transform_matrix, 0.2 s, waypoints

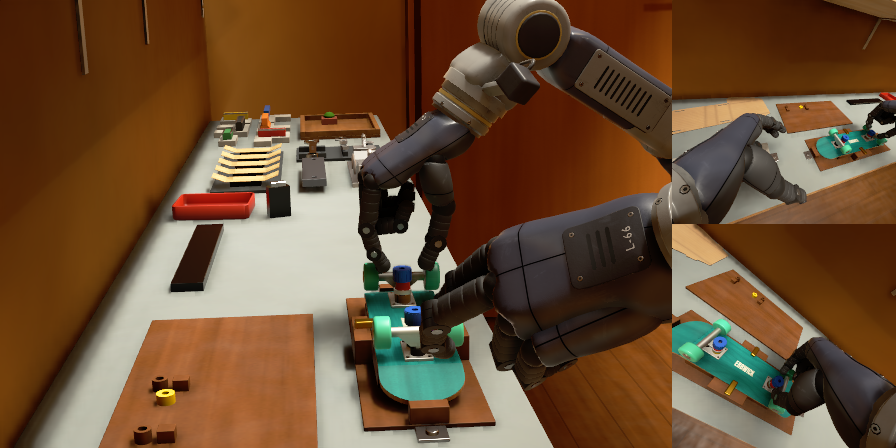R 496 -164 67, 0 1 -100, 99 16 0, 14, tips 15 27 124, 15 67 125, 7 43 72, -10 40 66, -21 39 60. L 406 152 121, 10 -70 -70, -99 -14 0, 91, tips 15 6 124, 24 -100 125, 6 -101 125, -10 -40 66, -21 -39 59. Base. Camera 459 704 331, 11 -96 -26, -99 -11 -3
right matrix: -0.161 0.987 -0.003 0.496 0.987 0.161 0.005 -0.164 0.006 -0.002 -1.000 0.067; gripper: 0.014; thumb: 0.015 0.027 0.124; index: 0.015 0.067 0.125; middle: 0.007 0.043 0.072; ring: -0.010 0.040 0.066; little: -0.021 0.039 0.060
left matrix: 0.099 -0.990 0.097 0.406 -0.696 -0.139 -0.704 0.152 0.711 0.002 -0.703 0.121; gripper: 0.091; thumb: 0.015 0.006 0.124; index: 0.024 -0.100 0.125; middle: 0.006 -0.101 0.125; ring: -0.010 -0.040 0.066; little: -0.021 -0.039 0.059
base: 0.000 0.000 0.000

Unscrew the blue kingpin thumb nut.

right matrix: 0.304 0.953 -0.007 0.496 0.953 -0.304 0.000 -0.163 -0.002 -0.006 -1.000 0.066; gripper: 0.013; thumb: 0.014 0.027 0.124; index: 0.015 0.066 0.125; middle: 0.007 0.044 0.074; little: -0.021 0.039 0.059
left thumb: 0.015 0.007 0.124; middle: 0.006 -0.100 0.125; little: -0.021 -0.039 0.060
